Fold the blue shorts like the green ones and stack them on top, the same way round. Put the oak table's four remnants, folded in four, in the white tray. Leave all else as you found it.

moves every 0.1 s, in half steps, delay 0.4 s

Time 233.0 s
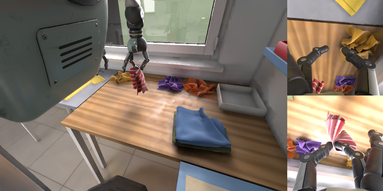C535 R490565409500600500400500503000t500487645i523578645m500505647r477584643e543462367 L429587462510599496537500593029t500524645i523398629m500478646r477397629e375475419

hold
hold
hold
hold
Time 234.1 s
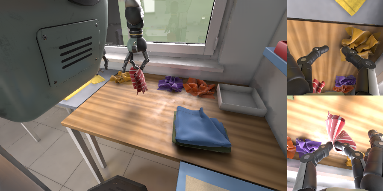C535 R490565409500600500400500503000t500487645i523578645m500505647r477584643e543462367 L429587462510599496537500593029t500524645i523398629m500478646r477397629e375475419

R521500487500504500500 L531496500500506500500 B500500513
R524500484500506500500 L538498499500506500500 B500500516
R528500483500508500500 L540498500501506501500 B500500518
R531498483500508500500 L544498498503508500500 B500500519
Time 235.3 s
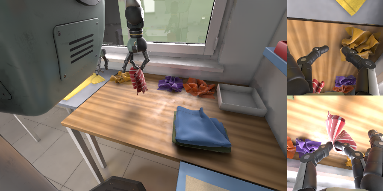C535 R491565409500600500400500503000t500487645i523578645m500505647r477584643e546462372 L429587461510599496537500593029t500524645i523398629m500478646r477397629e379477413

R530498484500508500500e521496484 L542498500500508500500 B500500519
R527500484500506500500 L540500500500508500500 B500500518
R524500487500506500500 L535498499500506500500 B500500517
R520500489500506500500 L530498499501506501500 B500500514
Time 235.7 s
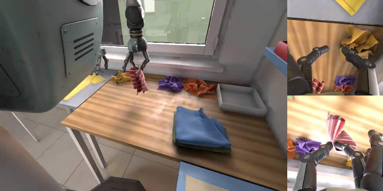C535 R491565409500600500400500503000t500487645i523578645m500505647r477584643e548462375 L429587462510599496537500593029t500524645i523398629m500478646r477397629e381479410

R517498489500504500500 L524498499 B500500511
R513498490 L520498497500502500500 B500500509
R507498493500502500500 L513498499500502500500 B500500507
R504498496 L506498497
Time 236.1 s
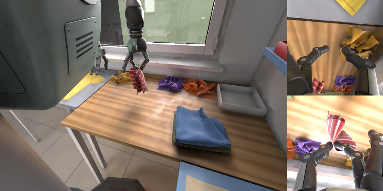C535 R490566409500600500400500503000t500487645i523578645m500505647r477584643e549462377 L429587462510599496537500593029t500524645i523398629m500478646r477397629e384480407

hold
hold
hold
hold
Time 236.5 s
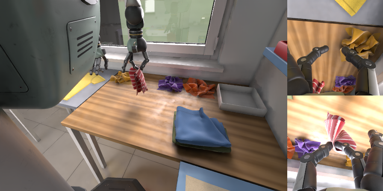C535 R490566409500600500400500502000t500487645i523578645m500505647r477584643e550462379 L429587462510599496537500593029t500524645i523398629m500478646r477397629e386481405

hold
R499492499 L499492496
R500478497e499482501 L499478496e508486500
R500464497e497466503 L499464499e510470499
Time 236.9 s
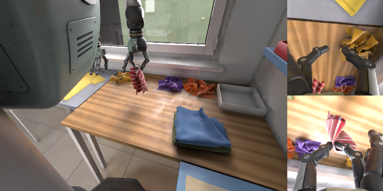C535 R490566409500600500400500503000t500487645i523578645m500505647r477584643e550462378 L429587462510599496537500593029t500524645i523398629m500478646r477397629e386481405

R497458497e496460504 L499458499e511466500
R497466497e496468504 L499466496e510474499
R499480499e497482503 L499480496e510486501
hold
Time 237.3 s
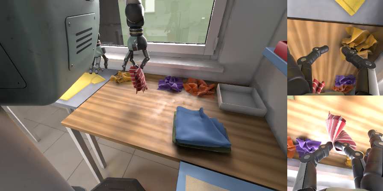C535 R491562409500600499400500503000t500487645i523578645m500505647r477584643e550460378 L429583462510599496536500593029t500524645i523398629m500478646r477397629e386479405

hold
hold
hold
hold
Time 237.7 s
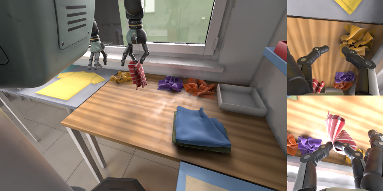C535 R490557409500600500400500503000t500487645i523578645m500505647r477584643e550453378 L429578461509599496537500593029t500524645i523398629m500478646r477397629e386472405

hold
hold
R514498497501506499500
R535498496503514497500
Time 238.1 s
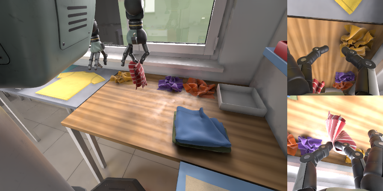C535 R491557409500600499400500503000t500487645i523578645m500505647r477584643e550453378 L429578462509599496537500593029t500524645i523398629m500478646r477397629e386472405

R555498493503522494500
R569498493504528493500
R576500494506530492500
R576500494506530492500
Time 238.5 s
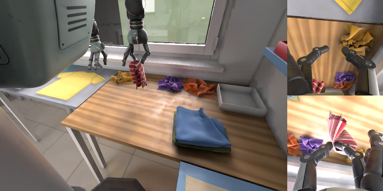C535 R493557409501600500400501506000t500487645i523578645m500505647r477584643e551453378 L429578462510599496537500593029t500524645i523398629m500478646r477397629e386472405

R574500494506530492500e530500470
R571500494504530490500e527498473 L497498497
R572500496504532490500e523500474
R572500496506530492500
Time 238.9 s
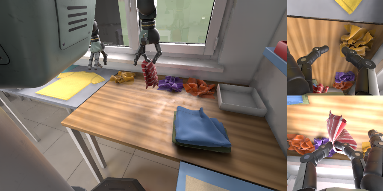C535 R511557408507600503405506529000t500487645i523578645m500505647r477584643e561455369 L429578462510599496536500593029t500524645i523398629m500478646r477397629e386472405

R572500496506530492500
R571502494506530492500
R569502496504530490500
R568502497504530490500
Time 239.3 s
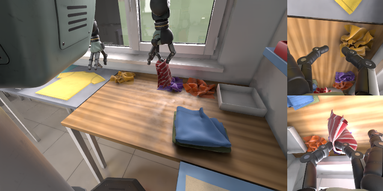C535 R525558407513599504413510548000t500487645i523578645m500505647r477584643e566454364 L429578462510599496537500593029t500524645i523398629m500478646r477397629e386472405

R565502497506530492500
R568502497507530490500e511502483
R569502496507530490500
R566500496508530491500
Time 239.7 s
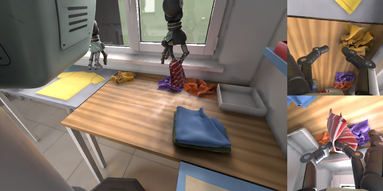C535 R541558407521598503427513567000t500487645i523578645m500505647r477584643e571456357 L429578462509599496537500593029t500524645i523398629m500478646r477397629e386472405

R564502496510530493500
R564502498513528493500
R565504497514528491500
R564504498514528491500
